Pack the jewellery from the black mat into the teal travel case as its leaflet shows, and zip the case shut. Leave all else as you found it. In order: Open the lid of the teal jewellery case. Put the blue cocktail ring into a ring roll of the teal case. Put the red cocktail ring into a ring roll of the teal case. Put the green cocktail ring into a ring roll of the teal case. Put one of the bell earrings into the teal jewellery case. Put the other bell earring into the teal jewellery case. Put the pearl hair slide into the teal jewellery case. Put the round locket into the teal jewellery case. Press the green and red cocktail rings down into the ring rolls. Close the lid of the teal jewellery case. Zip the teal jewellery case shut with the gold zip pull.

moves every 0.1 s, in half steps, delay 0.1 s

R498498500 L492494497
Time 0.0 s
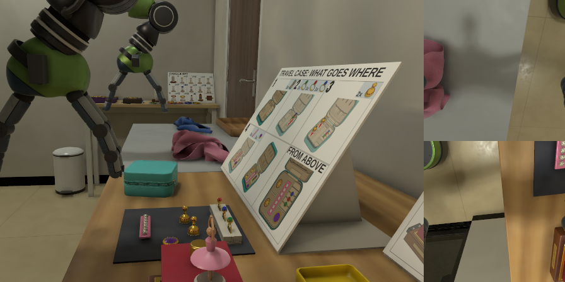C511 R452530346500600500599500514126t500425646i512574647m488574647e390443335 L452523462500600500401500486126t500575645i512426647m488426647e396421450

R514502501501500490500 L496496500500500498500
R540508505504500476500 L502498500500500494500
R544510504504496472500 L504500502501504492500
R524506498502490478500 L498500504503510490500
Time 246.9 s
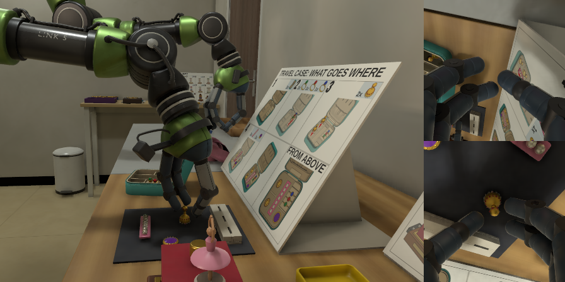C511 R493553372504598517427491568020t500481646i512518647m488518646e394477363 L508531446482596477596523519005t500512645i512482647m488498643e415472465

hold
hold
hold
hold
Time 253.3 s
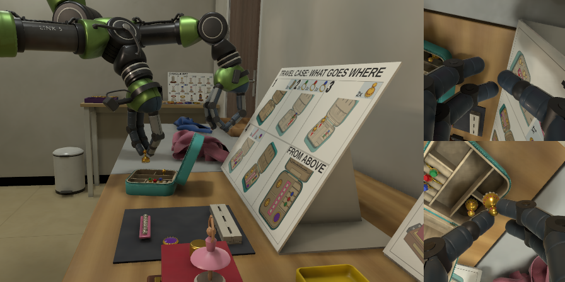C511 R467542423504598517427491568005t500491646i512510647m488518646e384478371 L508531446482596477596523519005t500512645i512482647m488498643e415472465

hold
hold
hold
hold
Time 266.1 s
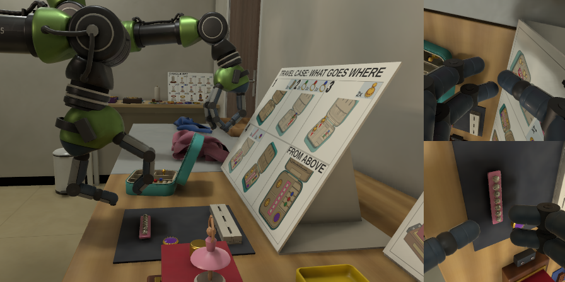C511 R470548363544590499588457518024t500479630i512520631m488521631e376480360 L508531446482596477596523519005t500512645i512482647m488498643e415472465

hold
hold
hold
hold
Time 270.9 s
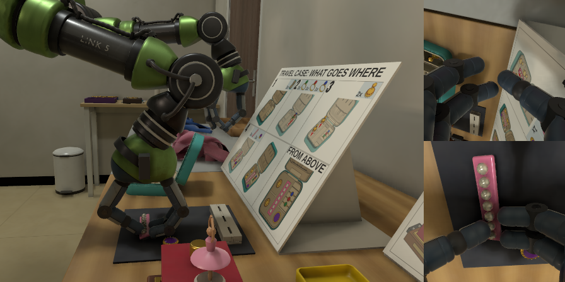C511 R478560358500600500598500519006t500488627i512511629m488511629e417467360 L508531446482596477596523519005t500512645i512482647m488498643e415472465

hold
Rt500507496i500496499m500496499
hold
hold
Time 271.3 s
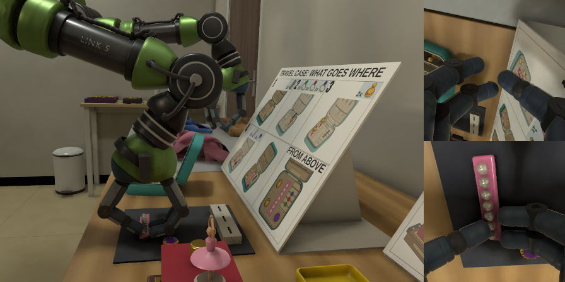C511 R478560358500600500598500519006t500488627i512511629m488511629e417468360 L508531446482596477596523519005t500512645i512482647m488498643e415472465

hold
hold
hold
hold
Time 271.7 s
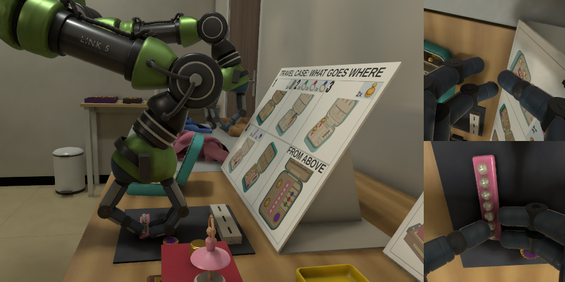C511 R478560358500600500598500519006t500488627i512511629m488511629e417468360 L508531446482596477596523519005t500512645i512482647m488498643e415472466

hold
hold
R498496500500500498500
R496494501499500494500t500508495m500497500
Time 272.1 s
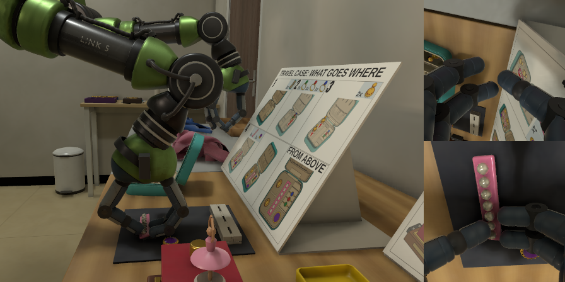C511 R478560358500600500598499519006t500488628i512511629m488511629e416468360 L508531446482596477596523519005t500512645i512482647m488498643e415472466

R490482499500500486500
R482470500501500476500
R470450500499500466500
R462438501498500458500
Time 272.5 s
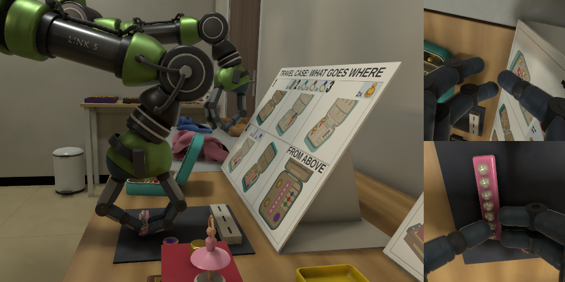C511 R477558358507600500598493519006t500488628i512511630m488512630e409472360 L508532446482596477596523519005t500512645i512482647m488498643e415472465

R456430506498498454500
R457430512498494456500
R467440523495486462500
R479456537490476473500
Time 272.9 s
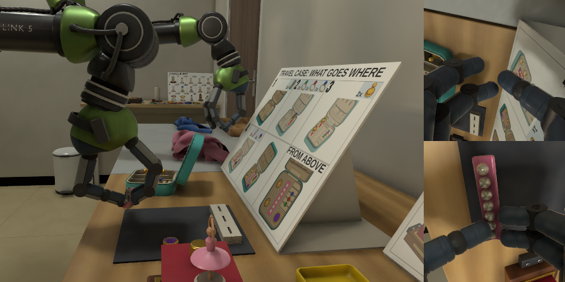C511 R471546359535594499592466521006t500488628i512511630m488512630e379480360 L508531446482596477596523519005t500512645i512482647m488498643e415472465

R491474554484466484500
R501488566481458494500
R506496574480454499500
R508498576478452501500
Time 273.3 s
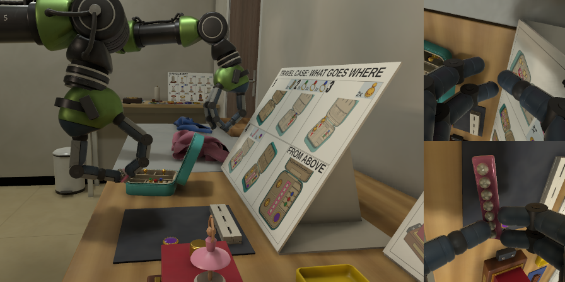C511 R470541369543590499582461542006t500488628i512511630m488512630e375480361 L508531446482596477596523519005t500512645i512482647m488498643e416472465

R506498576478452501500t500509494i500496499m500496498
R506498576478452501500
R506500576478452503500
R508500576478452501500
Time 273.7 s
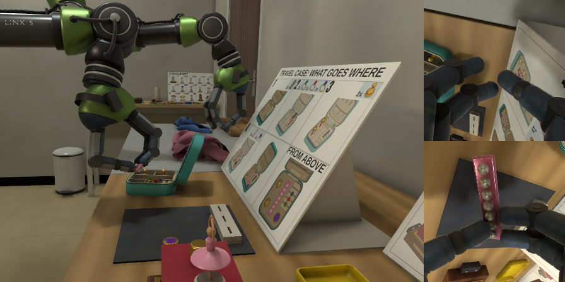C511 R471541380543590499568468566006t500489628i512511630m488512630e378480363 L508531446482596477596523519005t500512645i512482647m488498643e415472465

R508500576478452501500
R508498576480452501500
R506498576480452503500
R506498576478452503500
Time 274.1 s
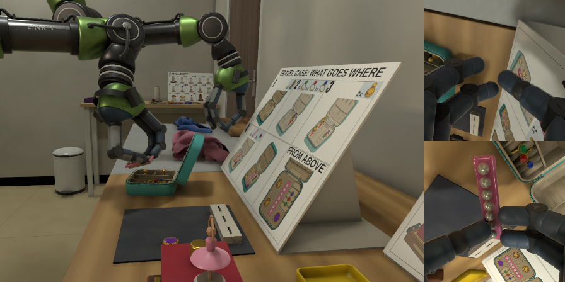C511 R473541395542591500543480588006t500489628i512512630m488512630e384479368 L508531446482596477596523519005t500512645i512482647m488498643e415472465

R506500576478452501500
R508500574478454501500
R505502566482458500500
R503506554486466500500
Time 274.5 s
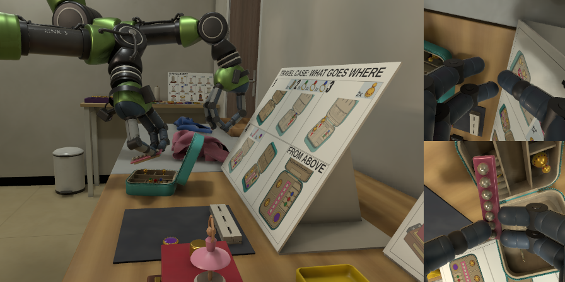C511 R475541408541591499517494598006t500489628i512512630m488512630e388477374 L508531446482596477596523519005t500512645i512482647m488498643e415472465

R503508536490476499500
R501508520494486501500
hold
R498502502
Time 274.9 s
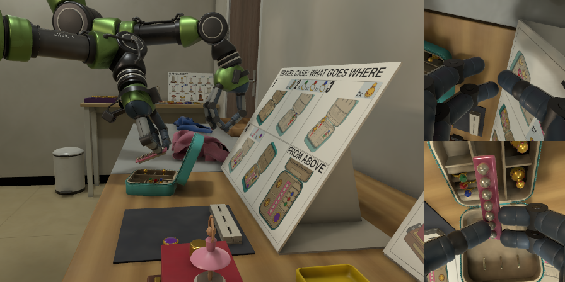C511 R475543414540591499503500600006t500489628i512512630m488512630e389476377 L508531446482596477596523519005t500512645i512482647m488498643e415472465

hold
hold
hold
hold
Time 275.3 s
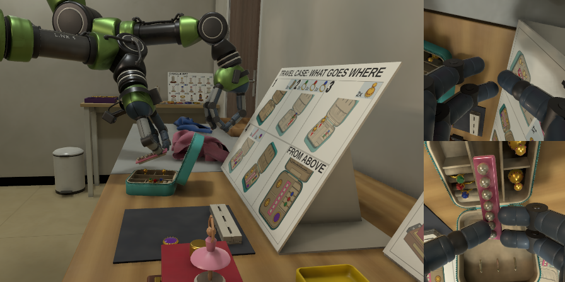C511 R475543415540592499503500600006t500489628i512512630m488512630e389476377 L508531446482596477596523519005t500512645i512482647m488498643e415472465

hold
Rt500509493i500496500m500496500
hold
hold
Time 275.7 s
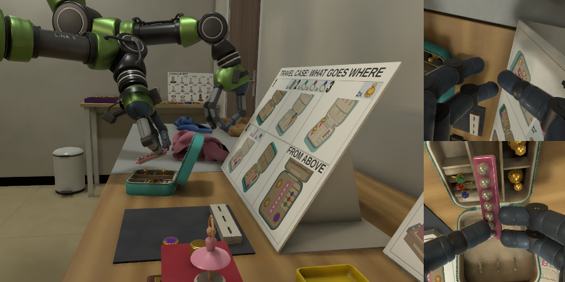C511 R475543414540592499503500600006t500489627i512512630m488512630e389476377 L508531446482596477596523519005t500512645i512482647m488498643e415472465

hold
hold
Ri500494497m500494497
hold
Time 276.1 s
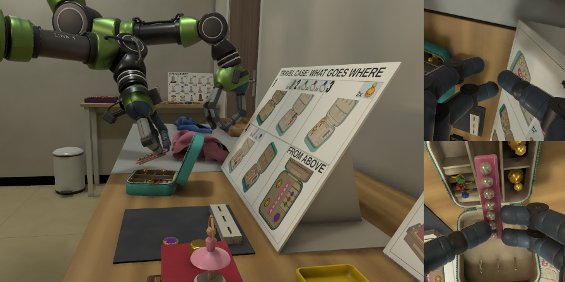C511 R475543414540592499503500600007t500489627i512513632m488513631e389476377 L508531446482596477596523519005t500512645i512482647m488498643e415472465

hold
hold
hold
hold
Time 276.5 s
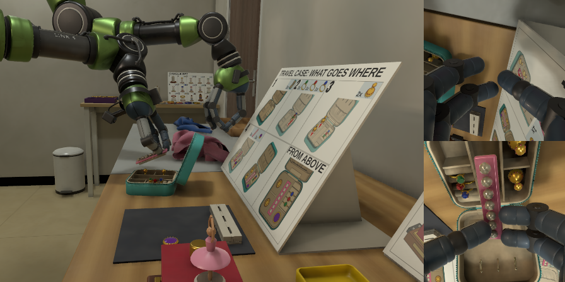C511 R475543414540592499503500600006t500489627i512512631m488512631e389476377 L508531446482596477596523519005t500512645i512482647m488498643e415472465

hold
hold
hold
hold
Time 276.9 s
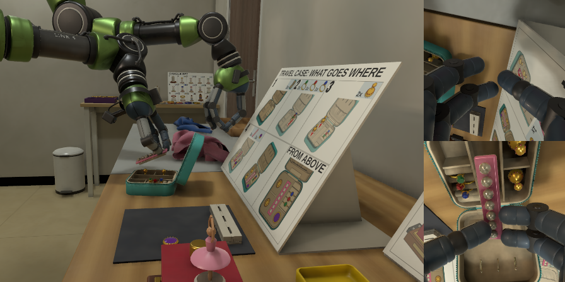C511 R475543414540592499503500600006t500489627i512512631m488512631e389476377 L508531446482596477596523519005t500512645i512482647m488498643e415472465

hold
hold
hold
hold
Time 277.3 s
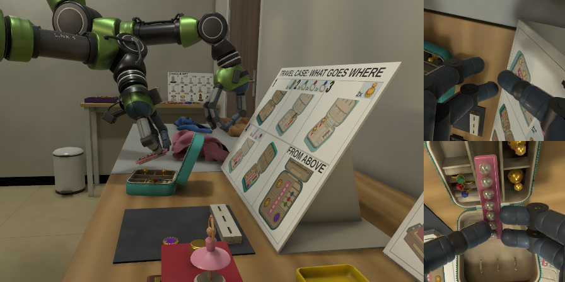C511 R475543414540592499503500600006t500489627i512512631m488512631e389476377 L508531446482596477596523519005t500512645i512482647m488498643e415472465

hold
hold
hold
hold
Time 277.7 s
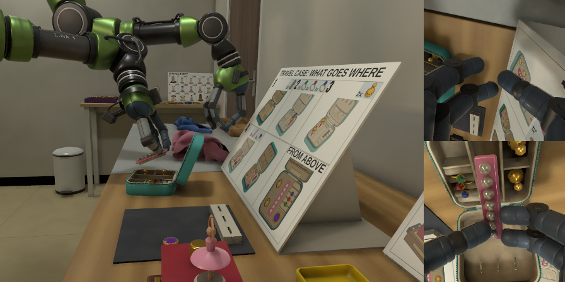C511 R475543414540592499503500600006t500489627i512512631m488512631e389476377 L508531446482596477596523519005t500512645i512482647m488498643e415472465

hold
hold
hold
hold
